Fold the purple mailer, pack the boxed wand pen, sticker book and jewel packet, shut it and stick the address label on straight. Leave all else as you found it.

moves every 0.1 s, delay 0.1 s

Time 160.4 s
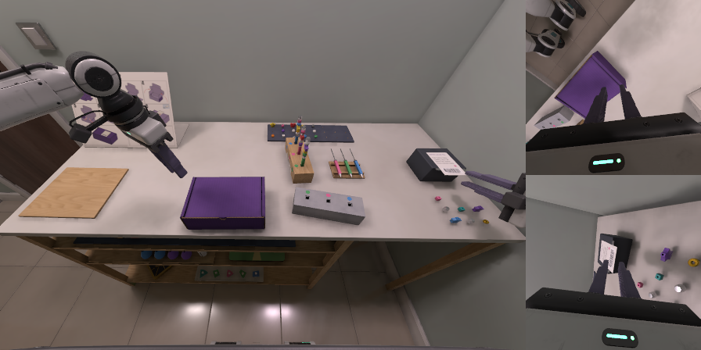C548 R661613348500546589500589454024e636537234 L439596338517598509418509557030e379535275 E500548

R500510512507500500500
R501511519507501499500e494512529
R501508527e492513528
R500504525501501500500e493511522
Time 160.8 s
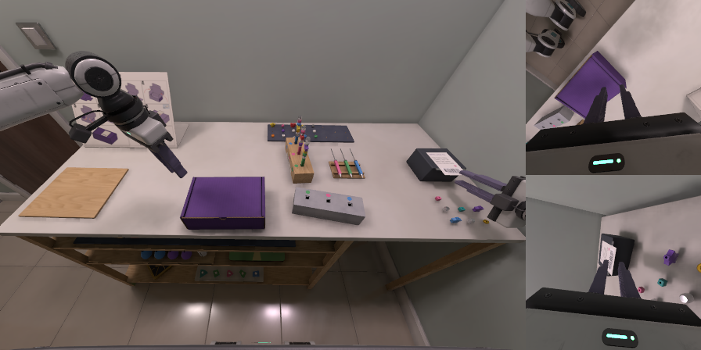C548 R660616355500538593500593462024e633540245 L439596338517598509418509557030e379534275 E500548

R500501514
R501499503500500500476
R501495499
R500495499
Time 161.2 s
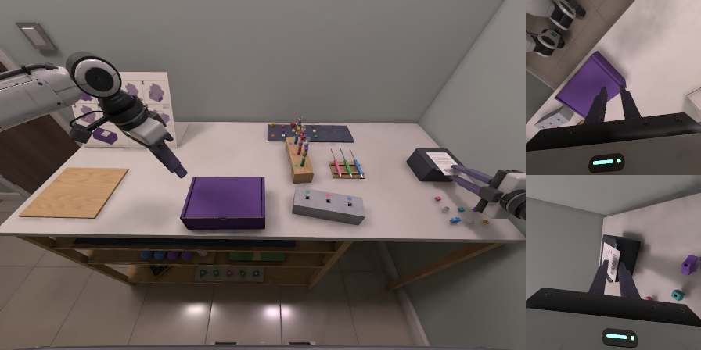C548 R661617360500537593500593463024e632542248 L439596338517598509418509557030e379535275 E500548

R500497500
hold
hold
hold
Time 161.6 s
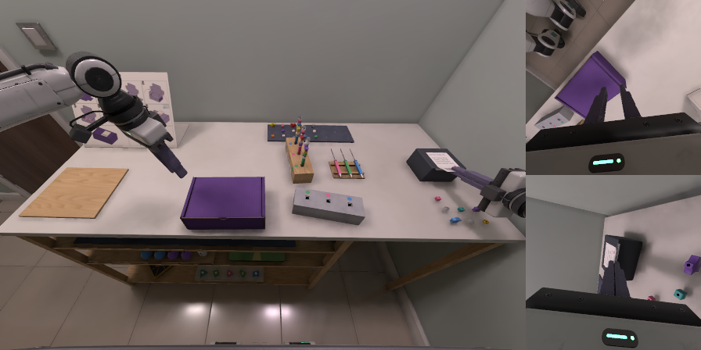C548 R661616360500537593500593463000e632542247 L439596338517598509418509557030e379535275 E500548

hold
hold
R500495500
R500488498e504498486
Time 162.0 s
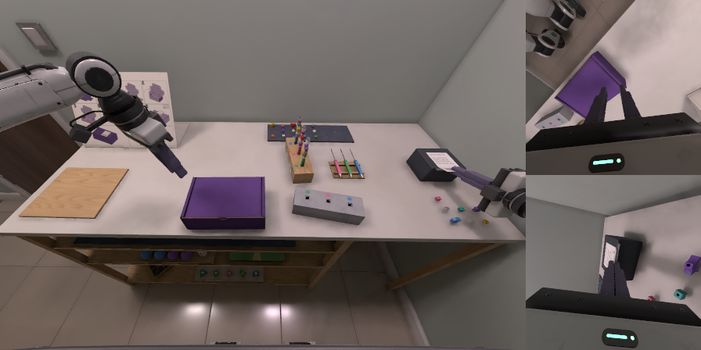C548 R661616360500537593500593463000e633541247 L439596338517598509418509557030e379535275 E500548

R498472489e509493466
R493461480
R477465482501500500500
R462480488502500500500
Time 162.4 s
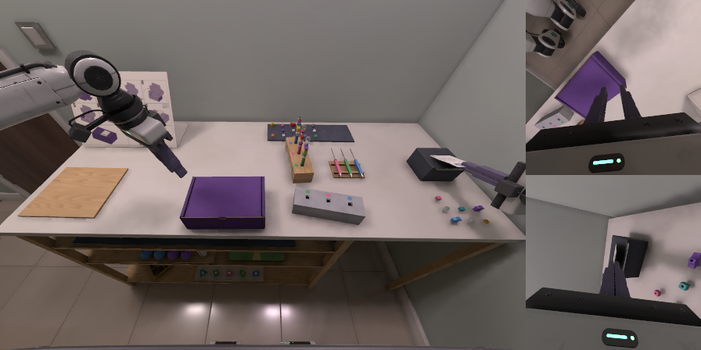C548 R658602355501537593500593463000e636538230 L439596338517598509418509557030e379534275 E500548

R463492493
R471498496
R475501497501499500500
R475501498501499500500
